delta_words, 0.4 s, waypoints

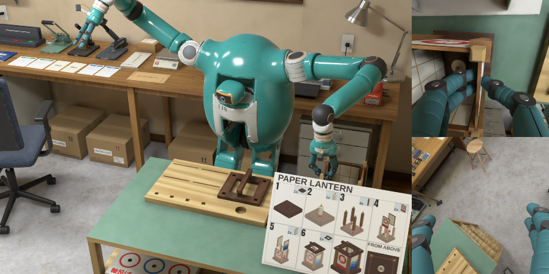R -499 697 1895, -51 75 -42, -33 28 90, 126, tips 0 -75 146, 12 74 147, -12 74 147. L 378 1048 1488, 8 100 -4, -92 9 37, 0, tips 0 8 145, 12 -9 146, -12 -9 146. Base. Camera 1221, -1 51 86, 100 3 0

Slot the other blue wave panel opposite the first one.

R up 1 L right 1 down 2 away 1 tipaway 0 open 12t500508500i500493500m500493500 B500500500
